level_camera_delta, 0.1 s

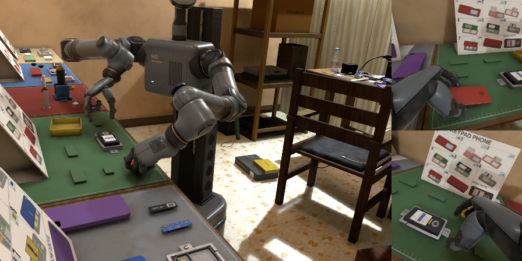R -300 385 1145, 18 94 -28, -89 3 -46, 38, tips 17 9 123, 27 83 125, 6 44 75, -13 40 67. L -125 428 874, -27 82 51, 82 -8 57, 26, tips 16 -17 124, 26 -75 125, 6 -45 64, -14 -43 56. Base. Camera 450, 2 34 94, 100 -6 0

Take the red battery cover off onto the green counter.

R500500500t500499500i500500500m500500500r500500500 L500509500499500500485t503483497i498517496m500500500r500500500 B500500500
